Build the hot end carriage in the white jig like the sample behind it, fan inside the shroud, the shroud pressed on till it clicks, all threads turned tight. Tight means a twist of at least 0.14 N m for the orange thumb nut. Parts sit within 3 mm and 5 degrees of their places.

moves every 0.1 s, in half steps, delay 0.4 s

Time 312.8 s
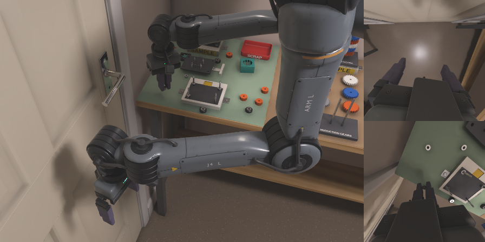C546 R489700474500600500590500544011e579634468 L463700365500600500547500588094e552637360

R596496481499494498500
R582498484499494498500
R566500488500494500500
R545506492500496500500
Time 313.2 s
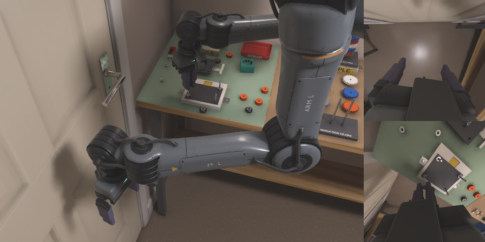C546 R511697470499600500587501550011e601637469 L463700365500600500547500588094e552637360

R527510495500496500500
hold
hold
hold
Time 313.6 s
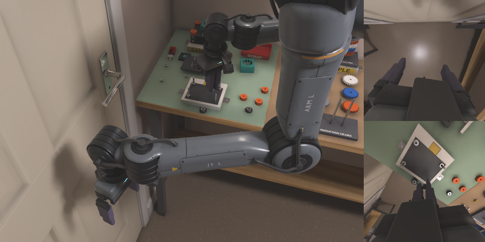C546 R526697467500600500585500553011e616636469 L463700365500600500547500588094e552637360

R500500500
hold
R500504500
R499508498
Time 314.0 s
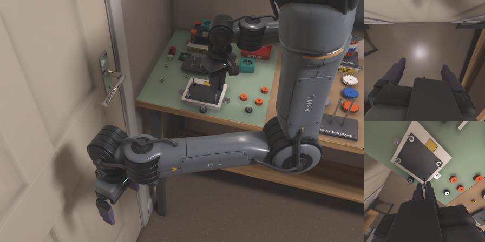C546 R527698467500600500584500554011e617636469 L463700365500600500547500588094e552637360

R499512498
R500516500
R500526500
R501536497
R502538499
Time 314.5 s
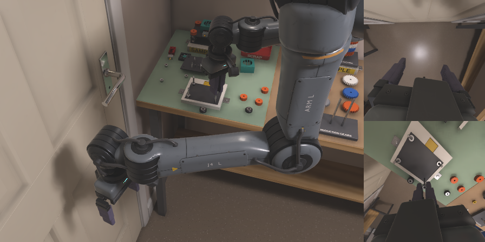C546 R527699467499600500584501554011e617636469 L463700365500600500547500588094e552637360

R502548499
R499526498500500500500
R500512500
hold
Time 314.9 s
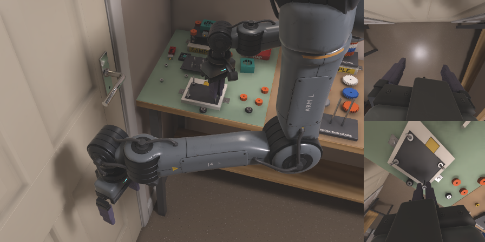C546 R527706467500600500584500554011e616636467 L463700365500600500547500588094e552637360

hold
R500500500
hold
hold
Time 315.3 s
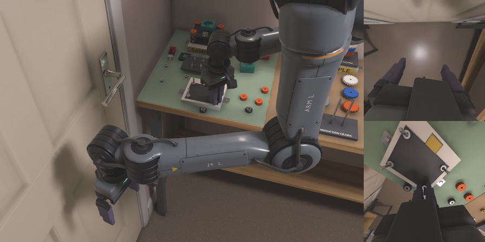C546 R527710467500600500584500554011e615636466 L463700365500600500547500588094e552637360

hold
R500500500500500500527
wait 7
R500494500
R500482500
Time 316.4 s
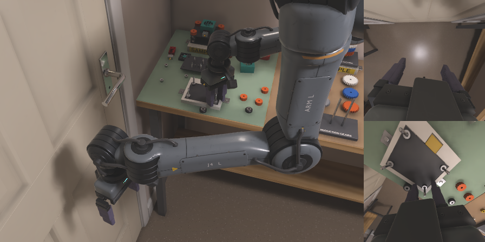C546 R527710467500600500584500554038e615636466 L463700365500600500547500588094e552637360

R502464499
R504440498
R520434494
R553460488
R580494481
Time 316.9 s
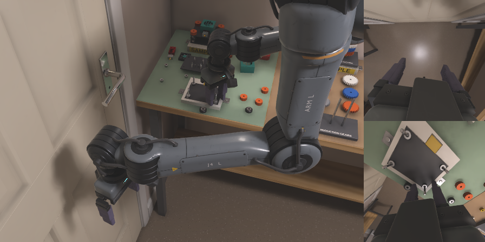C546 R527707467500600500584500554038e616636467 L463700365500600500547500588094e552637360

R587518477
R579528479
R566530483
R550526487
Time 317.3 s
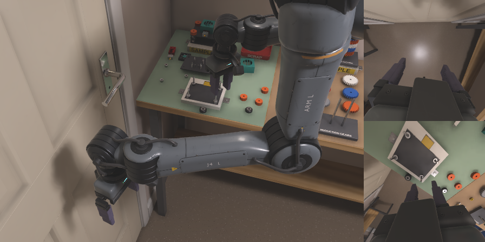C546 R535696465500600500584500555038e627633472 L463700365500600500547500588094e552637360

R532520492
R516514496
R505508497
hold
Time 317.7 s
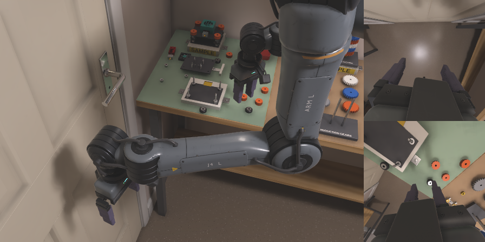C546 R551702460500600500584500554038e639628472 L463700365500600500547500588094e552637360

R500500500
hold
R500504500
R499516498
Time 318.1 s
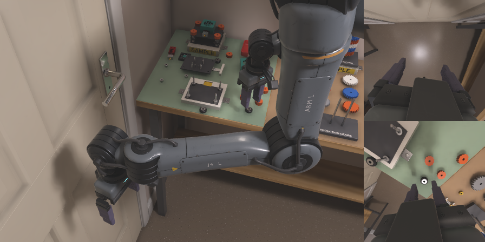C546 R554705459500600500584500554038e640628472 L463700365500600500547500588094e552637360

R499526498
R498532501
R501530502
R500522500
R500512500
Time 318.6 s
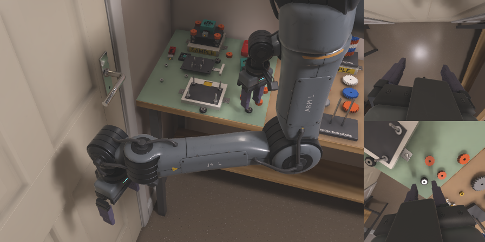C546 R554707459500600500584500555038e640628470 L463700365500600500547500588094e552637360

hold
R500502500
R500502500500500500474
R500500500
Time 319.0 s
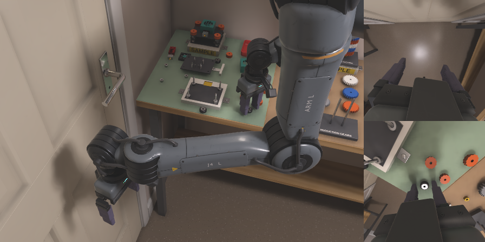C546 R554713459500600500584500554038e639629468 L463700365500600500547500588094e552637360

hold
hold
hold
hold
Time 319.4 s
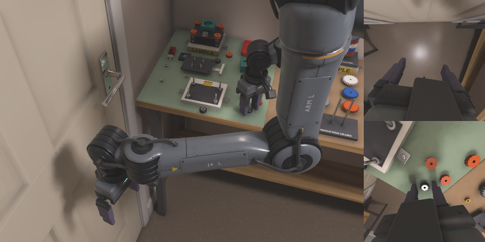C546 R554713459500600500584500555038e639629468 L463700365500600500547500588094e552637360

hold
R500486500
R498468501
R480448506
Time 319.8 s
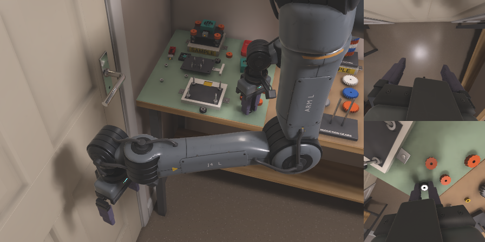C546 R554713459500600500584500555022e639629468 L463700365500600500547500588094e552637360

R458434511
R431446518
R412470526
R401486527
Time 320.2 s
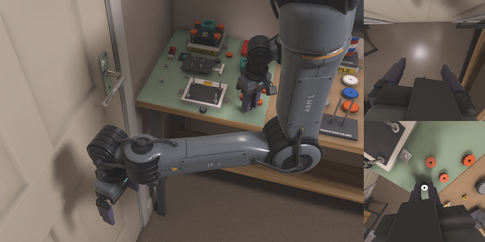C546 R554708460500600500584500555022e639628469 L463700365500600500547500588094e552637360

R399492528
R399492528
R401492527
R412496526
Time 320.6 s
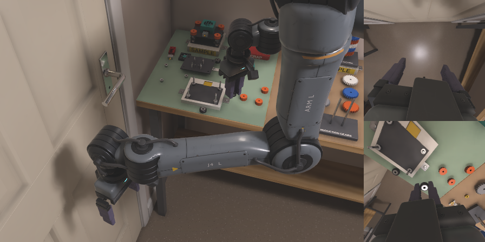C546 R535698465500600500584500554022e624634470 L463700365500600500547500588094e552637360

R425500521
R448504514
R468508508
R487506505
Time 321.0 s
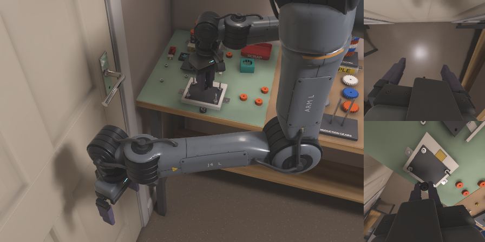C546 R513697471500600500584500554022e603637469 L463700365500600500547500588094e552637360

R496502502
hold
hold
R500504500
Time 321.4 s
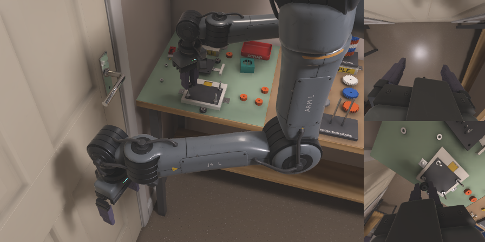C546 R505698473500600500584500555022e595637468 L463700365500600500547500588094e552637360

R502508499
R502512499
R500516500
R500522500
R500524500
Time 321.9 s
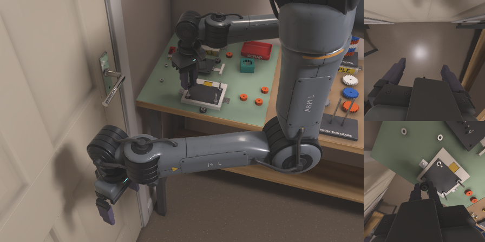C546 R505699473500600500584500555022e595637468 L463700365500600500547500588094e552637360

R500526500
R500526500
R500518500
R500510500
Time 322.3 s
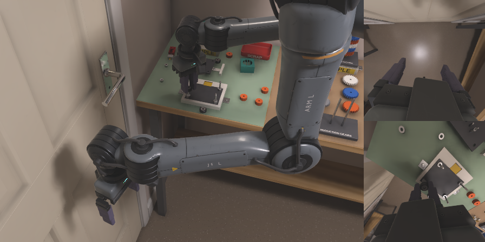C546 R505704473500600500584500554022e595637467 L463700365500600500547500588094e552637360

hold
hold
R500502500500500500516
hold
